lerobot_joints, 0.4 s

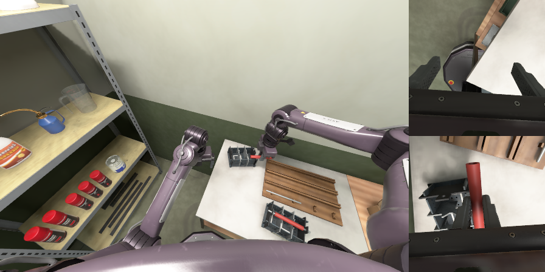R joints 82 53 -103 83 -70 -3 36, 504 -335 828, -1 0 -100, -99 12 1, 16. L joints 13 -8 -29 100 -2 -115 32, 444 1 883, 0 0 -100, 0 -100 0, 110. Torso joints 744. Base. Camera 134 -8 1452, 65 -4 -76, -6 -100 0
{"right_j1.pos": 81.6, "right_j2.pos": 53.4, "right_j3.pos": -102.5, "right_j4.pos": 82.7, "right_j5.pos": -70.4, "right_j6.pos": -2.6, "right_j7.pos": 36.2, "right_grip.pos": 15, "left_j1.pos": 12.5, "left_j2.pos": -8.2, "left_j3.pos": -29.4, "left_j4.pos": 100.0, "left_j5.pos": -2.2, "left_j6.pos": -114.8, "left_j7.pos": 32.3, "left_grip.pos": 100, "t1.pos": 744.3, "forward.pos": 0.0, "left.pos": 0.0, "turn_left.pos": 0.0}

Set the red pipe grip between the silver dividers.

{"right_j1.pos": 79.8, "right_j2.pos": 37.1, "right_j3.pos": -102.3, "right_j4.pos": 66.0, "right_j5.pos": -69.6, "right_j6.pos": -0.3, "right_j7.pos": 32.9, "right_grip.pos": 11, "left_j1.pos": 12.5, "left_j2.pos": -8.2, "left_j3.pos": -29.5, "left_j4.pos": 100.1, "left_j5.pos": -2.2, "left_j6.pos": -114.8, "left_j7.pos": 32.4, "left_grip.pos": 100, "t1.pos": 744.4, "forward.pos": -0.1, "left.pos": 0.1, "turn_left.pos": 0.0}
